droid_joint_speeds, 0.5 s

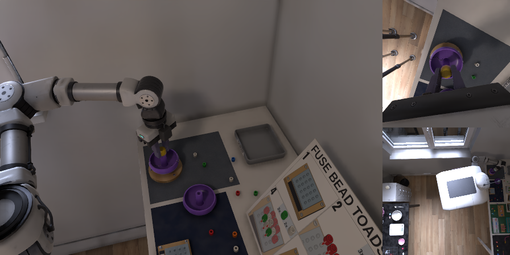R joints -91 108 82 117 70 89 36, 603 207 92, 0 0 -100, 89 45 0, 25. Torso joints 515. Base. Camera 501 -424 764, 23 69 -68, 92 -38 -8

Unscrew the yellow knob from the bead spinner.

[0.00, 0.04, 0.02, -0.01, -0.03, -0.03, -2.06, 0.85, 0.000, 0.000, 0.000, 0.000]
